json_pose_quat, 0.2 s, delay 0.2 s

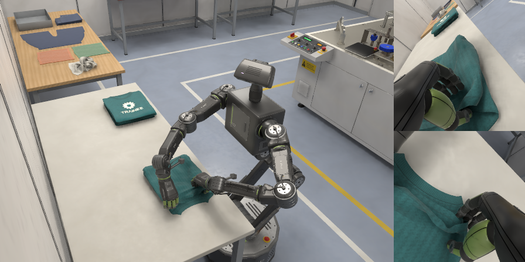R 545 117 37, 1 -27 -96, -7 96 -27, 36, tips 15 21 124, 21 73 125, 4 71 125, -13 69 122, -28 71 109. L 365 111 39, 1 -27 -96, -7 96 -27, 36, tips 15 -21 124, 21 -72 125, 4 -72 125, -13 -71 121, -28 -72 109. Base. Camera 984 1186 1274, -39 -72 -58, -89 46 2
{"right": {"position": [0.545, 0.117, 0.037], "rotation": [0.001, 0.035, -0.990, 0.138], "gripper": 0.036, "thumb": [0.015, 0.021, 0.124], "index": [0.021, 0.073, 0.125], "middle": [0.004, 0.071, 0.125], "ring": [-0.013, 0.069, 0.122], "little": [-0.028, 0.071, 0.109]}, "left": {"position": [0.365, 0.111, 0.039], "rotation": [0.002, 0.034, -0.990, 0.135], "gripper": 0.036, "thumb": [0.015, -0.021, 0.124], "index": [0.021, -0.072, 0.125], "middle": [0.004, -0.072, 0.125], "ring": [-0.013, -0.071, 0.121], "little": [-0.028, -0.072, 0.109]}, "base": [0.000, 0.000, 0.000]}

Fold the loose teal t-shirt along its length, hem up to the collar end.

{"right": {"position": [0.544, 0.131, 0.036], "rotation": [-0.003, 0.035, -0.998, 0.055], "gripper": 0.034, "index": [0.021, 0.072, 0.126], "middle": [0.004, 0.072, 0.125], "ring": [-0.013, 0.072, 0.122], "little": [-0.028, 0.074, 0.109]}, "left": {"position": [0.363, 0.126, 0.038], "rotation": [-0.001, 0.034, -0.998, 0.062], "gripper": 0.034, "thumb": [0.015, -0.022, 0.124], "index": [0.021, -0.071, 0.125], "middle": [0.004, -0.071, 0.125], "ring": [-0.013, -0.072, 0.121], "little": [-0.028, -0.074, 0.109]}}
